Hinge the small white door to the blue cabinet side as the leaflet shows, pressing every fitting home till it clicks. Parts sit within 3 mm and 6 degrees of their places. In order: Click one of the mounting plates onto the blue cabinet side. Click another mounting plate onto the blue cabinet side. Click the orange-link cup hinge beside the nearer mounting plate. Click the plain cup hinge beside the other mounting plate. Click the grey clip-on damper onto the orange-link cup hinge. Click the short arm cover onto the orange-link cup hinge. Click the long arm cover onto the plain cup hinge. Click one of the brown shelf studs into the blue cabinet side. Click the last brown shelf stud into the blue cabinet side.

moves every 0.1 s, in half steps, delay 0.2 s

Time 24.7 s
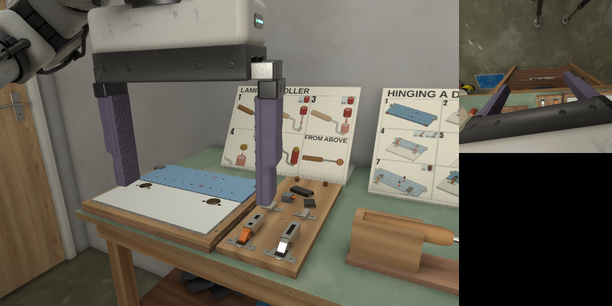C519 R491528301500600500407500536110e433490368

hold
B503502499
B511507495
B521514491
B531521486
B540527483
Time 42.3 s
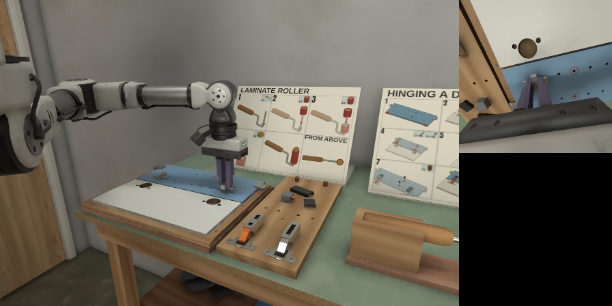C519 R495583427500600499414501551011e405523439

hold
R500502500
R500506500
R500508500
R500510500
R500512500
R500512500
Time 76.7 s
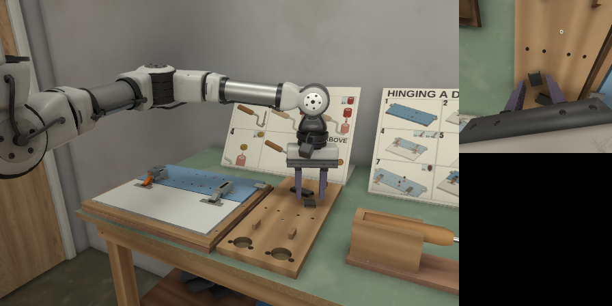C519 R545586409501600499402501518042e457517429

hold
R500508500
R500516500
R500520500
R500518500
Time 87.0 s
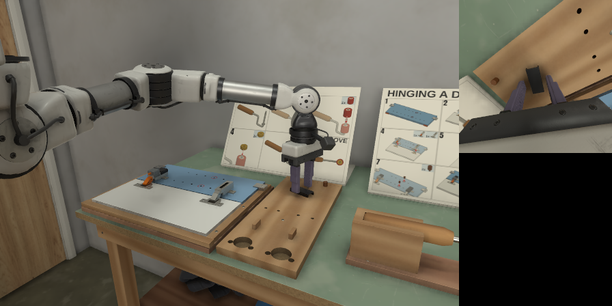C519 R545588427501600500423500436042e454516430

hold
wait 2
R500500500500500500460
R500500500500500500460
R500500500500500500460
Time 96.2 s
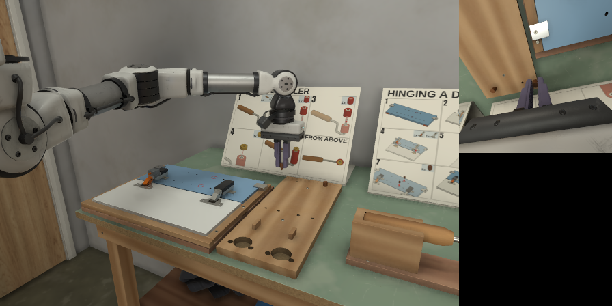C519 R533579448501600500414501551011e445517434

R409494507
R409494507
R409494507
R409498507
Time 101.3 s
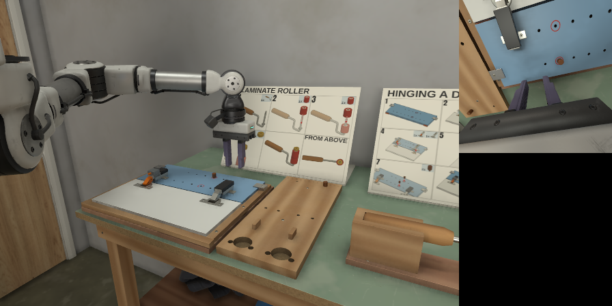C519 R504578448500600499414501551031e414513439

R601506480
R601506480
R601504480
R603504481
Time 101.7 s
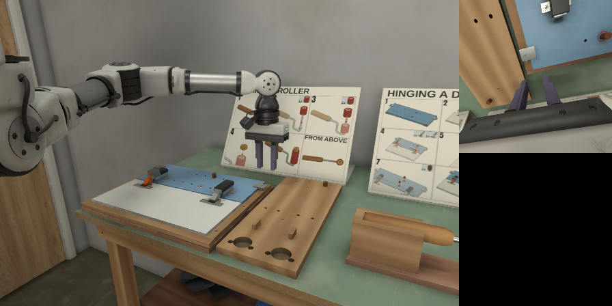C519 R527579444500600499414500551031e437515436

R603508481
R601514480
R586524482
R561536488
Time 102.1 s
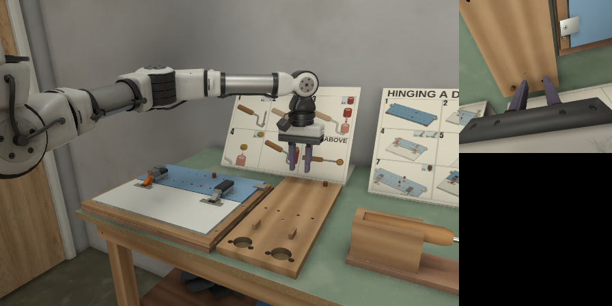C519 R549580439500600499414500551031e459518428

R535542496
R516536500
R503522502
R499508502
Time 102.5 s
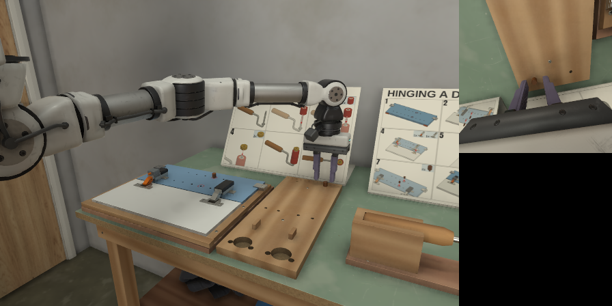C519 R563587436499600499414500551031e474523418

hold
hold
R500500500500500500470
hold
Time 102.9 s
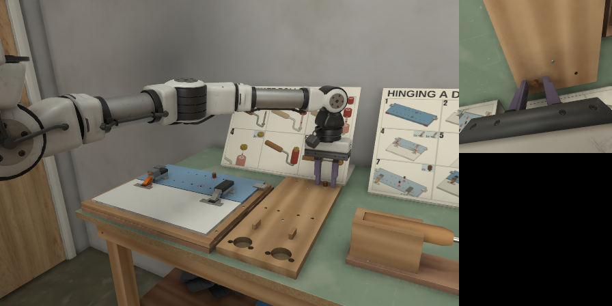C519 R563590436500600499414500551031e475525418

R500500500
hold
hold
hold
R500498500
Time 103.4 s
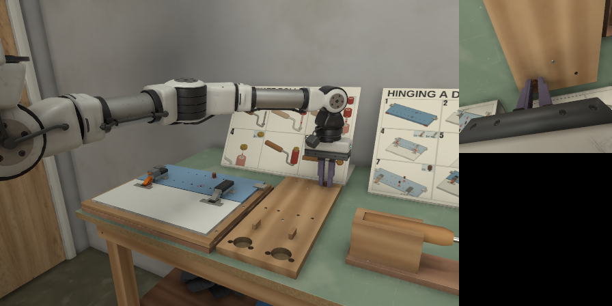C519 R563590436500600499414500551011e475525418

R500484500
R496470500
R478456501
R457452502
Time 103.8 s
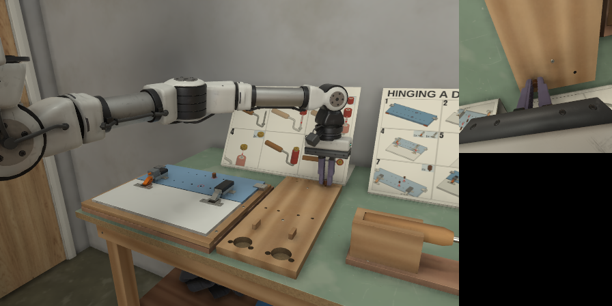C519 R563588436500600499414500551011e475524418

R432464500
R411480499
R401490500
R400494502
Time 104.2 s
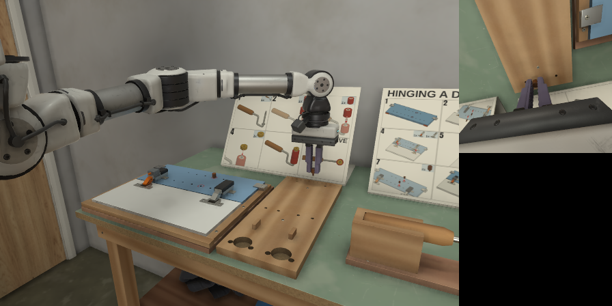C519 R552580436500600500414500551011e464518425

R400496499
R400496499
R401496500
R401496500
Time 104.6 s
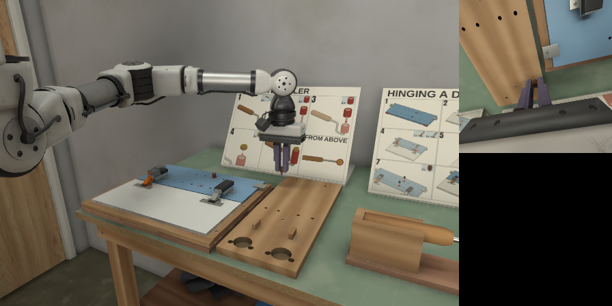C519 R530578437501600500414501551011e442515435

R400496499
R400496502
R400494502
R401496500
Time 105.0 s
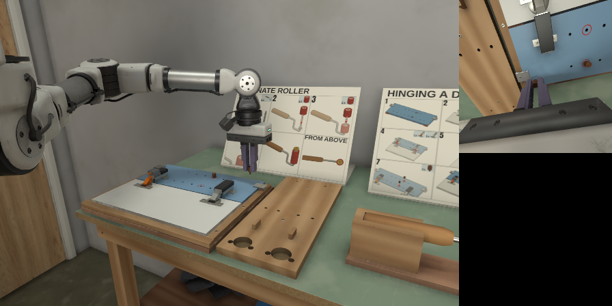C519 R509577437501600500414501551011e421512438

R401500500
R406506501
R422520501
R445532502
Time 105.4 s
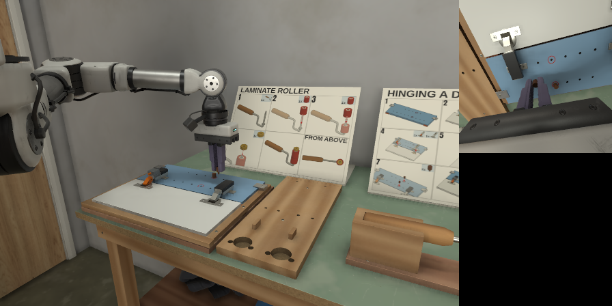C519 R488576438501600500414501551011e399511437

R471532501
R490524501
R498514499
hold
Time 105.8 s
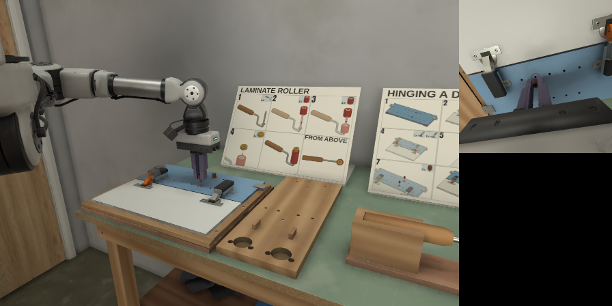C519 R478582438501600499414501551011e387513434

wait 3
R500502500
R501506498498498499500
R501508498
R500510500
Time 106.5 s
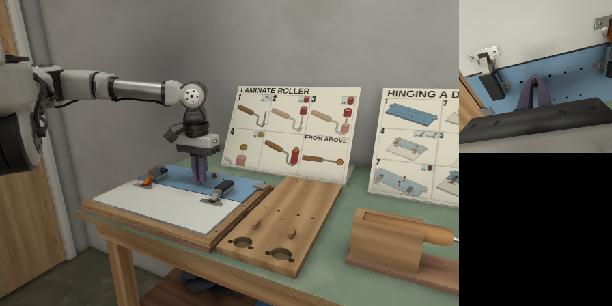C519 R477583438501600499414501551011e387514434

R500512500
R500512500
R500512500
R500512500
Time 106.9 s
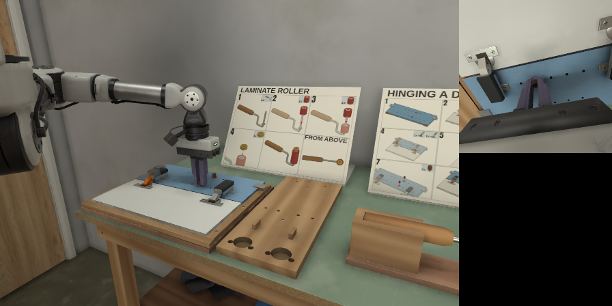C519 R478585437501600499414501551011e387515434

R500518500
R500522500
R502500501
hold
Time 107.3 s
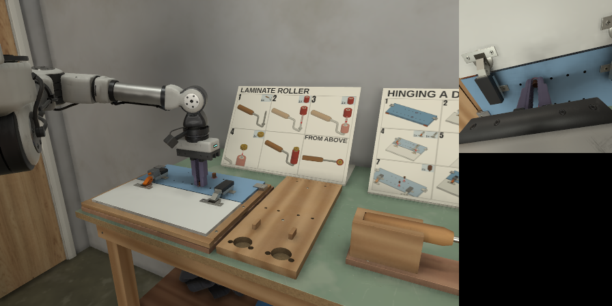C519 R477586437501600499414501551011e387516434

hold
hold
hold
hold
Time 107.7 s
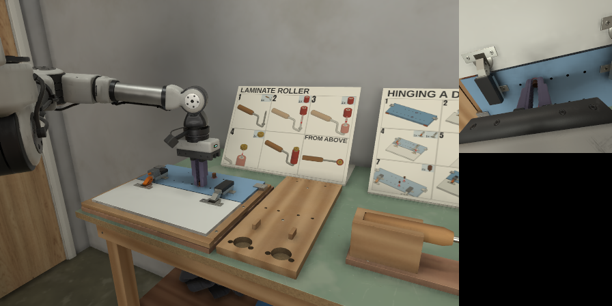C519 R478586437501600499414501551011e387515434

R500500500
R500498500
hold
hold
R500498500500500500530
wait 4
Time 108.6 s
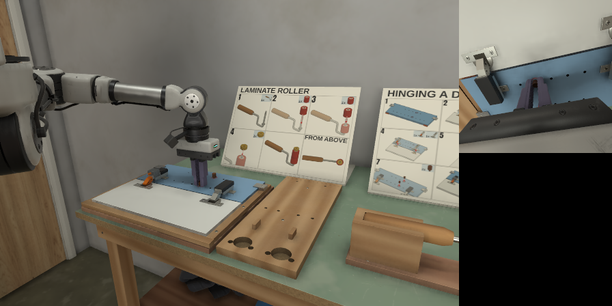C519 R477586437501600499414501551011e387515434

hold
hold
hold
R500492500
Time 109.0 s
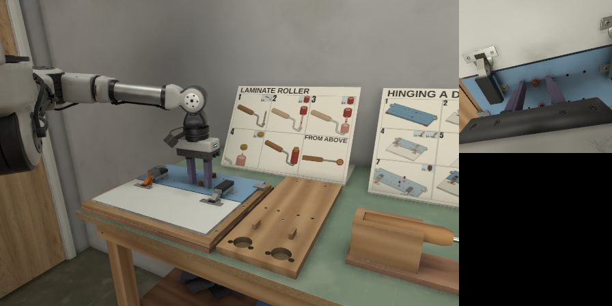C519 R477586437501600499414501551041e387515434

R500478500
R496460495
R488446488
R480440479
R475442473
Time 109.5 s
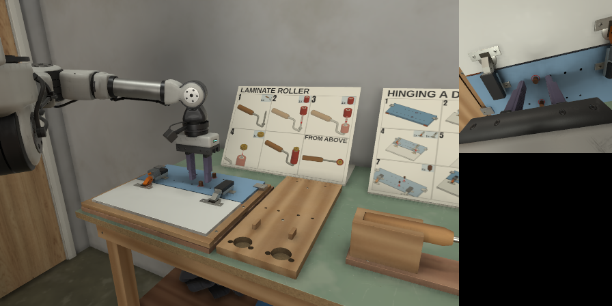C519 R477581437501600499414501551041e387513434

R472446469
R472446469
R471448471
R473448472
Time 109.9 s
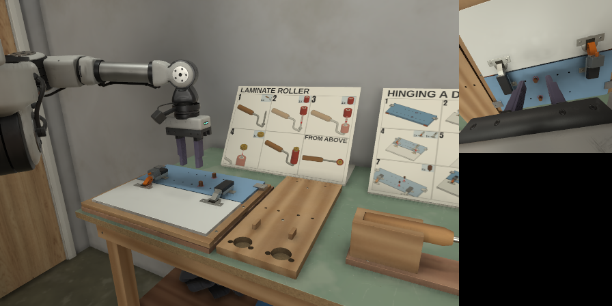C519 R472569432501600499414501551041e381506430

R478456475
R484470483
R492484490
hold
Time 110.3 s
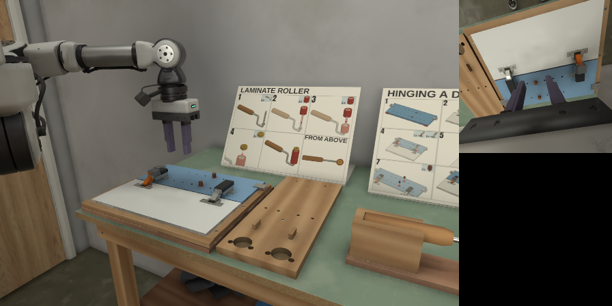C519 R466558426501600499414501551041e375501426

hold
hold
hold
hold
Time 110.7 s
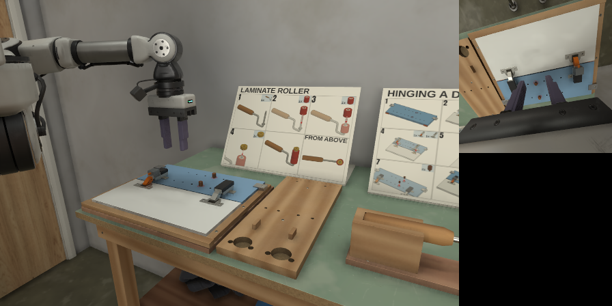C519 R465556425501600499414501551041e374500425

hold
hold
hold
hold
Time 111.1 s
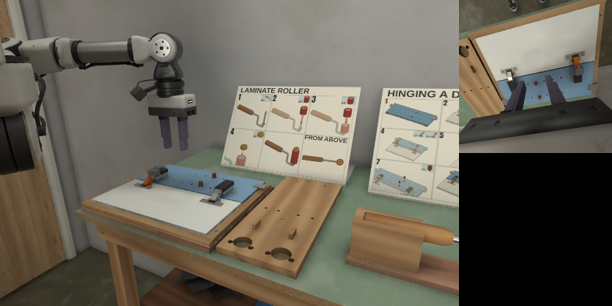C519 R465556425501600499414501551041e374500425

hold
hold
hold
hold
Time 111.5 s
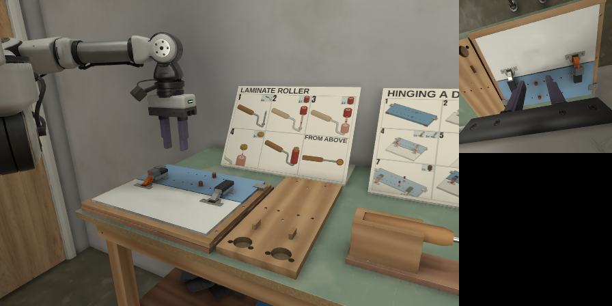C519 R465556425501600499414501551041e374500425

done
